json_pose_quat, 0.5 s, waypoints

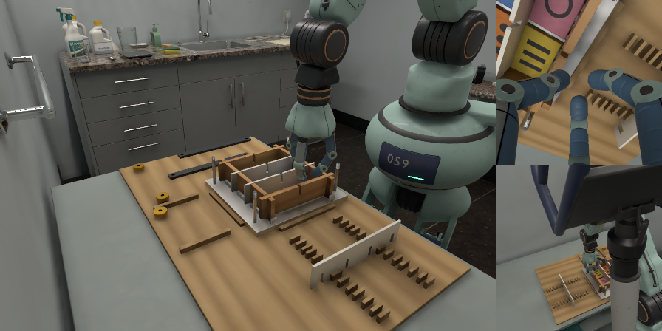R 393 -100 126, -2 -3 -100, 25 97 -3, 21, tips 0 -19 147, 16 9 147, -16 9 147. Base. Camera 900 217 446, -64 -61 -46, -69 73 -1
{"arm": {"position": [0.393, -0.100, 0.126], "rotation": [0.010, -0.127, -0.992, 0.015], "gripper": 0.021, "thumb": [0.000, -0.019, 0.147], "index": [0.016, 0.009, 0.147], "middle": [-0.016, 0.009, 0.147]}, "base": [0.000, 0.000, 0.000]}

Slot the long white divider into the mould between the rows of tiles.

{"arm": {"position": [0.441, 0.057, 0.094], "rotation": [0.004, -0.129, -0.992, 0.004], "index": [0.015, 0.009, 0.146], "middle": [-0.016, 0.010, 0.147]}}
